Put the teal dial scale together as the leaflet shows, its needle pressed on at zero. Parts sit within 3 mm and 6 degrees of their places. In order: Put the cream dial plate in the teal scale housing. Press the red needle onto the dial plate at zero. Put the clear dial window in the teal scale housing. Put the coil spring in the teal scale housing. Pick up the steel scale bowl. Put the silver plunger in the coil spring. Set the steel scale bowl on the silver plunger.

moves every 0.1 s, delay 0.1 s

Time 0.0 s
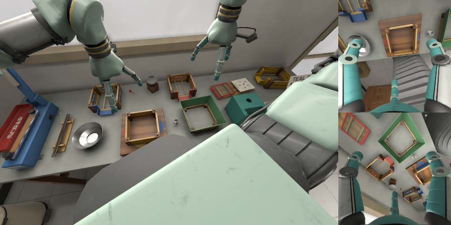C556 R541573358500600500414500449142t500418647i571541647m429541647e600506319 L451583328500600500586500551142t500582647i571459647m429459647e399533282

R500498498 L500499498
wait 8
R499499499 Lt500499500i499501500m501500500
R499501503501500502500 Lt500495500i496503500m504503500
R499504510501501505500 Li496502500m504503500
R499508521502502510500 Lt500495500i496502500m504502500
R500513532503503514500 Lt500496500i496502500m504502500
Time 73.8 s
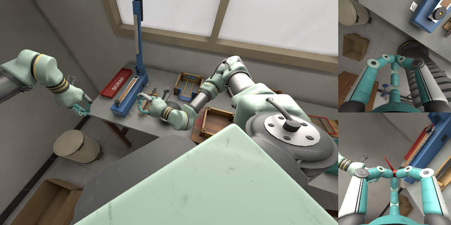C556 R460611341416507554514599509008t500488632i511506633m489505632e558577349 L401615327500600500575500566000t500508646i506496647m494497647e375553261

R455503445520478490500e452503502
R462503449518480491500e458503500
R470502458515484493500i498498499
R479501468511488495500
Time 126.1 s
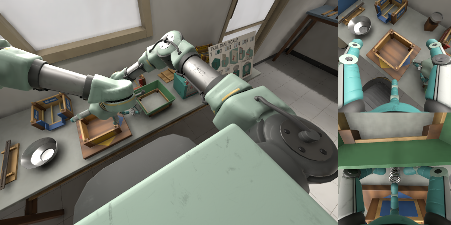C556 R443651352499600501504501400042t500471633i525515633m475514633e503554345 L426600317434570526499464593142t500582646i571459647m429459646e409520284

hold
Rt500507500i496497500m504498500
hold
Ri496497500m504498500
Rt500503500i496497500m504497500
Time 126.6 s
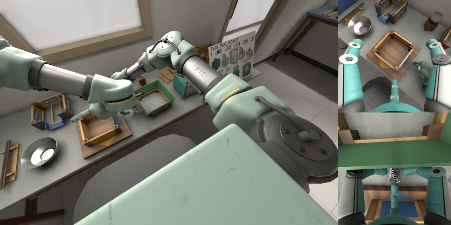C556 R443652352499600501504501400035t500476633i523513633m477513633e503554345 L426600317434570526499464593142t500582646i571459647m429459646e409520284

Rt500502500i496498500m504497500
Rt500502500i495498500m504498500
Rt500503500i495498500m505498500
Rt500504500i496497500m505498500
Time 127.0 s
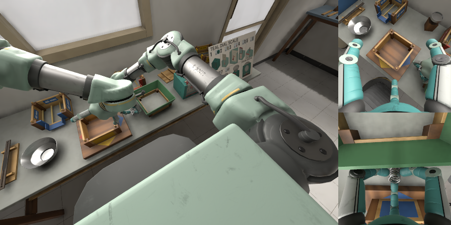C556 R443652352499600501504501400026t500479633i518510633m482510633e503554345 L426600317434570526499464593142t500582646i571459647m429459646e409520284

Rt500504500i500500499m501500500
Rt500500498i497499498m502499498
Rt500502497i493497496m506496496
R500499499t500504496i490495494m509494494
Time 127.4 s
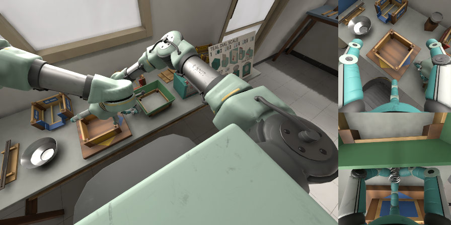C556 R443651352499600501504501400023t500482633i517510633m483510633e502554345 L426600317434570526499464593142t500582646i571459647m429459646e409520284

Rt500505497
Ri492496495m508496495
hold
hold
R501494499
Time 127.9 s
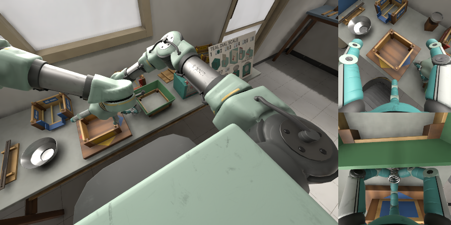C556 R442652352499600501504501400020t500481632i515509632m484508632e502554345 L426600317434570526499464593142t500582646i571459647m429459646e409520284

R501488499
R501477499e501484501
R503467500e503477502 Le499500500
R509458503500500499500e508471504
